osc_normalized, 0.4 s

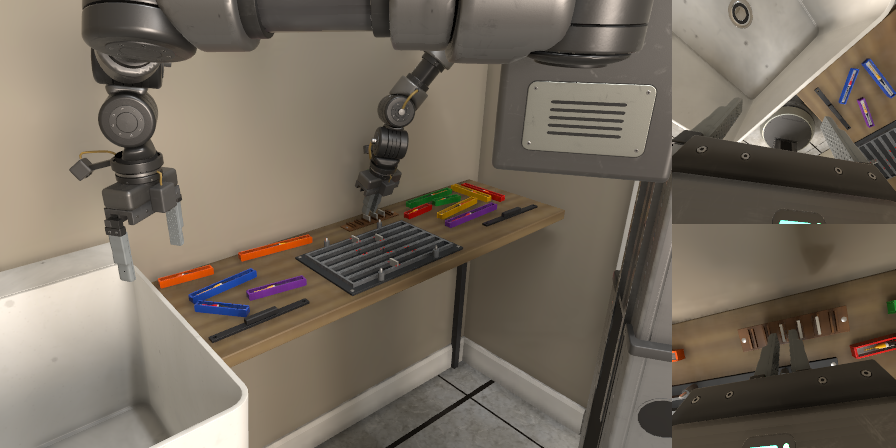R 471 -528 38, 30 -20 -93, -55 -83 0, 15. L 608 177 225, 0 0 -100, 0 -100 0, 110. Base. Camera 99 782 597, 31 -86 -41, -94 -33 -2

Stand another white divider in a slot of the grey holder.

[0.028, -0.010, -0.081, 0.000, 0.000, 0.000, 0.73, 0.000, 0.000, 0.000, 0.000, 0.000, 0.000, -1.00, 0.000, 0.000, 0.000]
